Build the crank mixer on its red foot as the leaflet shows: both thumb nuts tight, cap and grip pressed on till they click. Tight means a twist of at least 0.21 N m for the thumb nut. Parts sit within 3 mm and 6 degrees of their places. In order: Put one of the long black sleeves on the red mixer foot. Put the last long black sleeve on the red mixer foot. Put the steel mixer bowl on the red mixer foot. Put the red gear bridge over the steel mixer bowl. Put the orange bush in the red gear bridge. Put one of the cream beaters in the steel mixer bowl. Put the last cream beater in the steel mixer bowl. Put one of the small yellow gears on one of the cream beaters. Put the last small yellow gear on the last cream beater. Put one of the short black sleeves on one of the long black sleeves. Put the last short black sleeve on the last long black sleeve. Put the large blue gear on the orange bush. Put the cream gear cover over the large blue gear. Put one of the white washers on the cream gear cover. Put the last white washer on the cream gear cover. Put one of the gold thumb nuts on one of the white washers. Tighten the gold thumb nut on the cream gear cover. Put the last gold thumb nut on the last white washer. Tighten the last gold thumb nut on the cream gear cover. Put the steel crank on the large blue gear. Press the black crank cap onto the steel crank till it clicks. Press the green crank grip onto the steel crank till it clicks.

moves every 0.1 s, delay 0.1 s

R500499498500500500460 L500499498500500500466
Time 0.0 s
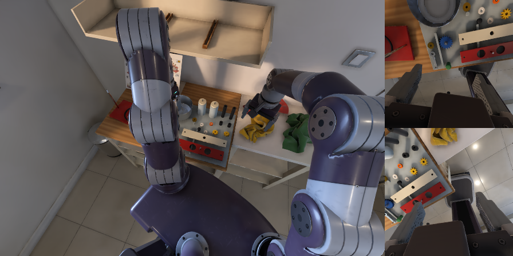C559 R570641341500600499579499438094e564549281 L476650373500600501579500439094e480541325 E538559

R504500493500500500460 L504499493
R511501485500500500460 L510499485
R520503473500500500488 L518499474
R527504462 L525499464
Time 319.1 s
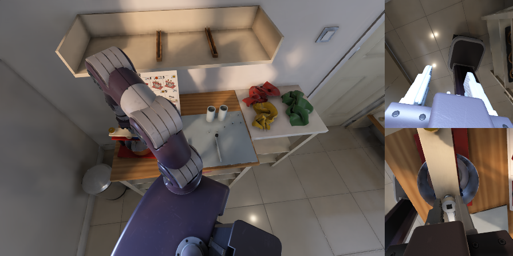C558 R429675356501600500503500600025e456560328 L404652208500600500540500592060e443537203 E433558

R501504499
R501504499
R501503500
R501502500
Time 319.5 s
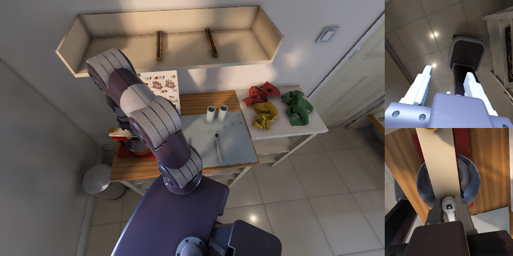C558 R429677356501600500503500600025e455562328 L404652208500600500540500592060e443537203 E433558

hold
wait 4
R501500498
hold
hold
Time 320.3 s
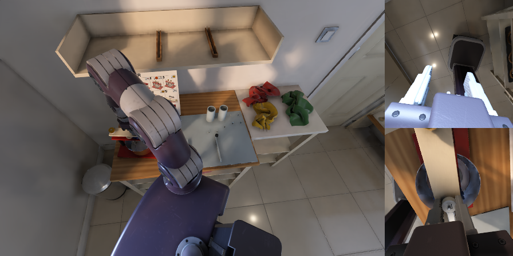C558 R429678356501600500503500600025e455562329 L404652208500600500540500592060e443537203 E433558

hold
R502500499500499500514
R502500499500499500507
hold
hold
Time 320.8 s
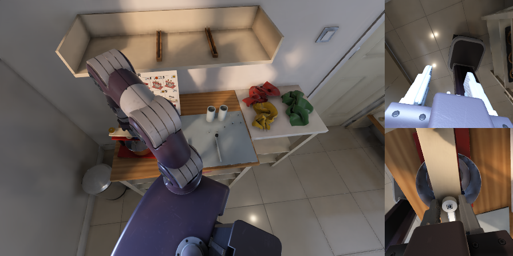C558 R430678356501600500502500600032e455562329 L404652208500600500540500592060e443537203 E433558

R500494500
R501483500500501501500
R506475500500503501500
R514474501500506500500
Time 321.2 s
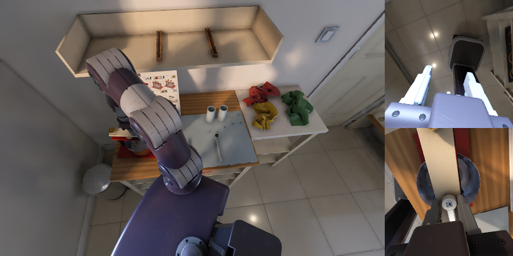C558 R430674356500600500503500600032e458558327 L404652208500600500540500592060e443537203 E433558

R524478502500510499500
R533488504500514500500
R539496506500517500500
R541499506500518500500
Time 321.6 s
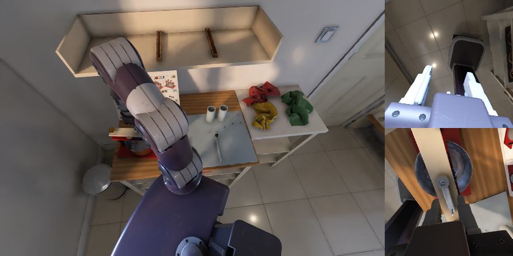C558 R441666358500600500520500598032e467552326 L404652208500600500540500592060e443537203 E433558

R542499506500519499500
R542499506500519499500
R543500506500519499500
R543500506500518499500
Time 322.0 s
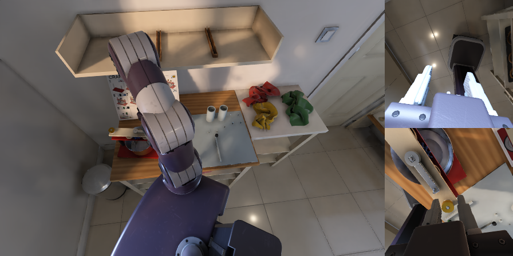C558 R458666361500600500546500589032e476550327 L404652208500600500540500592060e443537203 E433558

R543500506500518499500
R543500506500519499500
R542500506500519499500
R542499506500519499500
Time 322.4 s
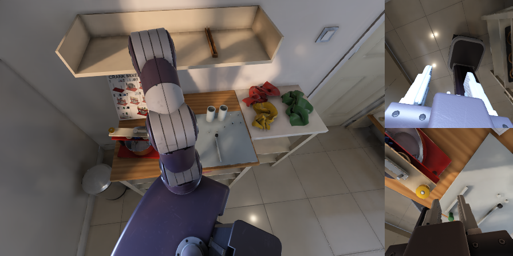C558 R476666363500600500568500573032e486549329 L404652208500600500540500592060e443537203 E433558

R542499506500519499500
R543499506500519499500
R543501506500519499500
R543505506500518499500
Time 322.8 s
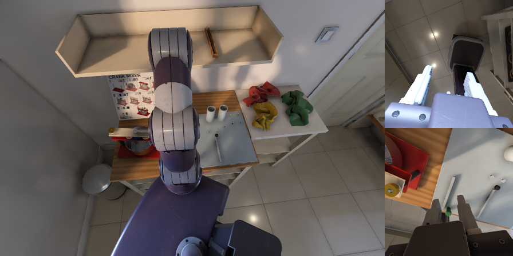C558 R494666366499600499586501551032e495549330 L404652208500600500540500592060e443537203 E433558

R542512506500518499500
R542520507501519499500
R540528507501518499500
R539536506500518499500
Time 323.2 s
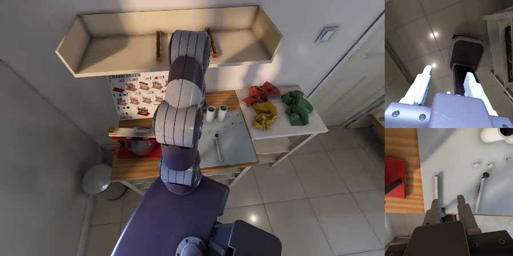C558 R512673369499600500596501526032e506556336 L404652208500600500540500592060e443537203 E433558

R537540505500517499500
R535542505500516499500
R534542505501515499500
R533542504501514498500
